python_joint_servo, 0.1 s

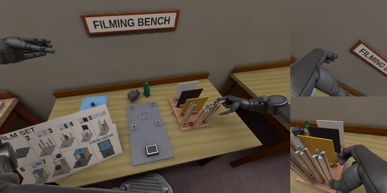R joints 38 63 -46 64 127 -59 -28, 475 -393 144, -17 63 -76, 97 26 0, 45, tips 15 16 124, 24 76 125, 6 77 125, -10 40 66, -21 39 60. L joints 23 48 29 120 64 -83 84, 454 385 496, 59 -73 -34, -74 -66 12, 96, tips 15 12 123, 21 -106 124, 4 -106 125, -13 -107 122, -28 -104 102. Torso joints 381. Base. Head 4 49. Camera 69 5 690, 65 5 -75, 7 -100 0
right.servo_j([0.659, 1.095, -0.811, 1.122, 2.214, -1.026, -0.497])
right.gripper.move(0.045)
right.move_thumb(0.015, 0.016, 0.124)
right.move_index(0.024, 0.076, 0.125)
right.move_middle(0.006, 0.077, 0.125)
right.move_ring(-0.010, 0.040, 0.066)
right.move_little(-0.021, 0.039, 0.060)
left.servo_j([0.407, 0.844, 0.499, 2.091, 1.122, -1.444, 1.459])
left.gripper.move(0.096)
left.move_thumb(0.015, 0.012, 0.123)
left.move_index(0.021, -0.106, 0.124)
left.move_middle(0.004, -0.106, 0.125)
left.move_ring(-0.013, -0.107, 0.122)
left.move_little(-0.028, -0.104, 0.102)
torso.move(0.381)
base.move(0.000, 0.000, 0.000)
head.move(0.070, 0.854)

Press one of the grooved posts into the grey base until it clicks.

right.servo_j([0.650, 1.091, -0.810, 1.127, 2.213, -1.016, -0.499])
right.gripper.move(0.046)
right.move_index(0.024, 0.077, 0.125)
right.move_middle(0.006, 0.076, 0.125)
right.move_ring(-0.010, 0.041, 0.066)
